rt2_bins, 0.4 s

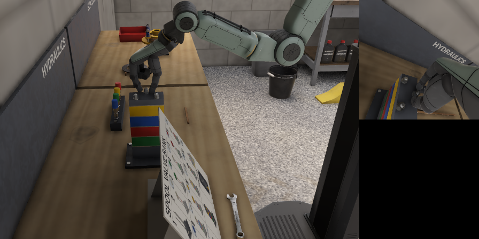R 692 33 259, 0 0 -100, 93 -37 0, 9, tips 19 36 149, 21 77 151, 8 52 89, -13 49 80. Base. Camera 676 1062 733, -8 -86 -50, -100 9 1

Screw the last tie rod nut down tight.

0 127 128 127 128 128 128 253 128 133 128 129 122 128 128 128 128 128 128 128 128 128 128
